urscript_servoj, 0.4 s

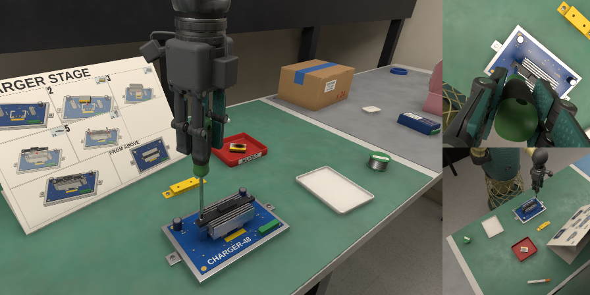R joints 163 -12 17 88 7 -72 163, 696 44 233, 1 1 -100, 57 -82 0, 31. Torso joints 469. Base. Camera 341 163 440, 79 -34 -51, -38 -92 3
servoj([2.8509, -0.2080, 0.2920, 1.5393, 0.1212, -1.2504, 2.8395])
rq_move(185)
set_torso([0.469])
set_base([0.000, 0.000, 0.0000])

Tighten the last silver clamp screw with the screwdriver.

servoj([2.8352, -0.1640, 0.3422, 1.5209, 0.0528, -1.2768, 2.6524])
rq_move(204)
set_base([0.000, 0.000, -0.0004])
